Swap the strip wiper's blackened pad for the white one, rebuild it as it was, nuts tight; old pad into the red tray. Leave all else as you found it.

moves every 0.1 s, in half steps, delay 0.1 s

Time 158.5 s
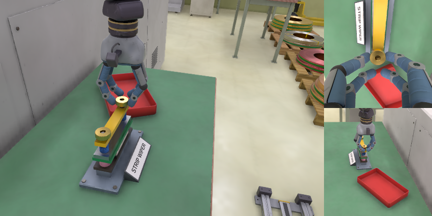C533 R483576380500600501401500489025t518479647i518521647m482513644r482488644e537458326

R483498490500382500500t501511496i500486495
R486500487500382500500i500487496
R490500485500382500500i500487496
R492500483500382500500t500512496i500486495m500498499r500502499
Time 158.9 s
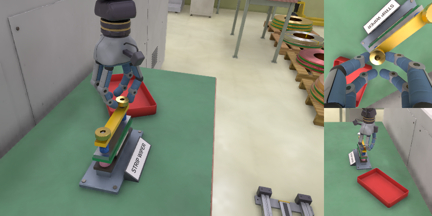C533 R480576379500600500440500420024t519480647i518520646m482510643r482492643e535458325

R496498480502382500500
R500498480502382500500m500499500
R502500482500386500500
R504500485500404500500
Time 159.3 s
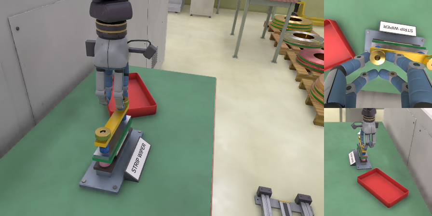C533 R479576375500600500519500402024t519480647i518520646m482508642r482493642e535457323

R505498489500430500500t499511497i500487496r500500501
R503494494500462500500
R500494498500486500500t500510497i500488496m500501501r500499501
R500494500t500509497i500489497m500503501r500497501
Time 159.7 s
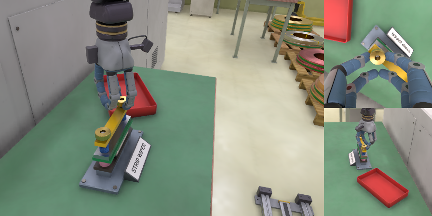C533 R480576373500600500558500418024t518480647i518520647m482509642r482493643e536457322

Rt500507498i500492498m500505502r500495502
Rt500505498i500495498m500507502r500493502
hold
Rt500504499i500495499m500503501r500497501
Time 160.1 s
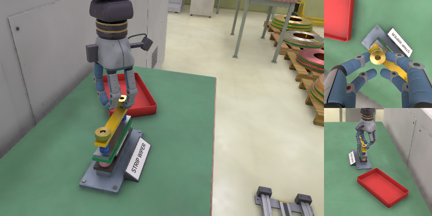C533 R480575373500600500558500418025t518479647i518521647m482514644r482488644e536457322

R500500500500506500500t500501500i500498500m500498500r500502500
R498500502500514500500t500500501i500500501m500497499r500503499
R498500504500528500500t500499500r500502499
R497500506500544500500i500501499m500500499
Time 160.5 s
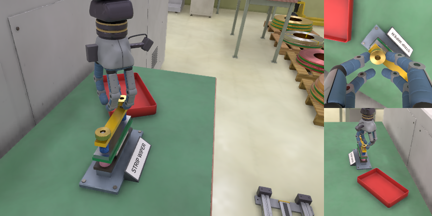C533 R479575373500600500552500415028t519478648i518522648m482513644r482488644e536457322

R497500510500572500500t500499499i500501499r500499500
R498500514498598500500t500497499i500503499m500503500r500497500
R500500516498612500500t500494499i500506500m500509501r500490501
R502500518500614500500t500494500i500506500m500512502r500487502
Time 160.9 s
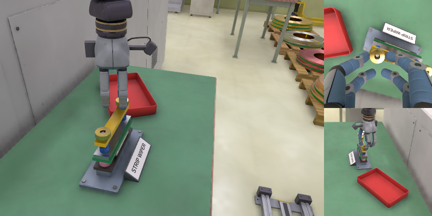C533 R479575376500600500500500400032t518476647i518523647m482515644r482487644e536458324

R506502517500614498500t500497500i500504500m500511502r500488502
R510502515498616500500r500492502
R512502513498616500500m500504501
R513500511500614500500
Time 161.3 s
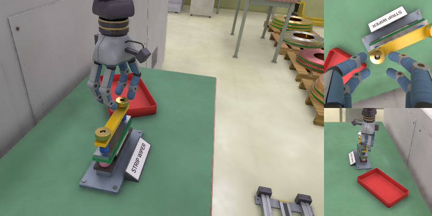C533 R480575379500600500428500431041t518471647i518528647m482526646r482474646e536458325

R515502506500614498500r500498500
R519500504500614500500r500499500
R518502500498614500500m500501500
R518500496498614500500
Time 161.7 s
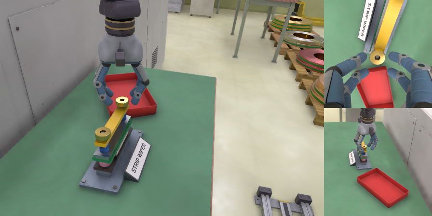C533 R484576380500600500400500503041t518471647i518528647m482527646r482472647e538457325

R515502494498616500500
R515500490500616500500
R511502489500614500500
R508500485500614500500
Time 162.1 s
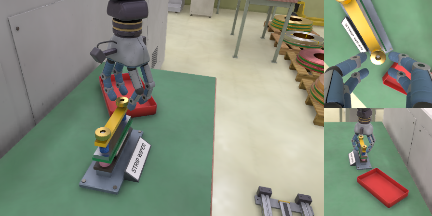C533 R487576379500600500433500575041t518471647i518528647m482528646r482472647e540456324

R506502483498614500500
R504500481498614500500
R500500484498614498500
R496500484498614498500
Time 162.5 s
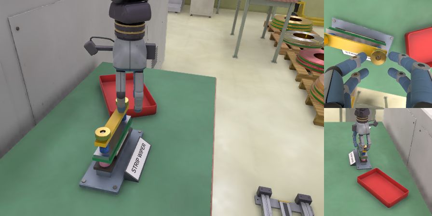C533 R488576375500600500507500600041t518471647i518528647m482528646r482472647e540455322

R492502485498616500500
R490502485500608500500
R493500491500570500500
R496500496500528500500
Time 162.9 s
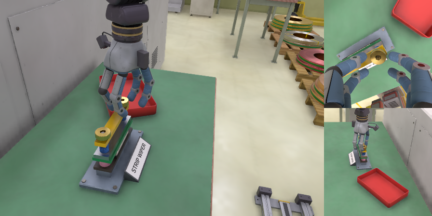C533 R486576372500600500574500567041t518471647i518528647m482528646r482472647e540455321

R500500500
hold
Rt500502500i500498500m500499500r500502500
Rt500505500i500495500m500495500r500505500
Rt500505500m500492500r500505500
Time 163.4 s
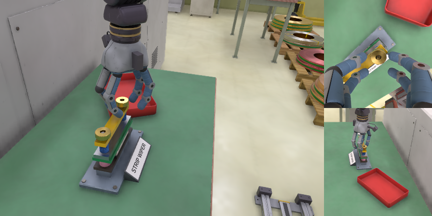C533 R486576372500600500577500563040t518472647i518528647m482528646r482472647e540455321

Rt500505500i500495500m500495500r500505500
Rt500505500i500495500m500495500r500505500
Rt500505500i500495500m500496500r500505500
Rt500502499i500496499m500497499r500503499
